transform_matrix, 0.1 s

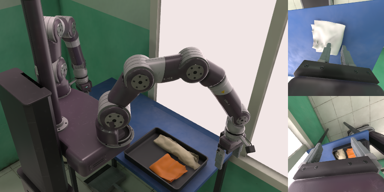R 379 -475 170, -1 0 -100, -99 16 1, 93. L 305 337 68, -2 -14 -99, 23 96 -15, 34. Base. Camera -444 -794 1041, 60 56 -58, 69 -72 1
right matrix: -0.163 -0.987 -0.006 0.379 -0.987 0.163 -0.004 -0.475 0.004 0.005 -1.000 0.170; gripper: 0.093
left matrix: -0.972 0.235 -0.021 0.305 0.235 0.961 -0.145 0.337 -0.013 -0.146 -0.989 0.068; gripper: 0.034
base: 0.000 0.000 0.000

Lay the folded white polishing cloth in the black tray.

right matrix: -0.163 -0.987 -0.006 0.379 -0.987 0.163 -0.004 -0.475 0.005 0.005 -1.000 0.170
left matrix: -0.970 0.240 -0.027 0.304 0.242 0.961 -0.135 0.351 -0.006 -0.137 -0.990 0.064
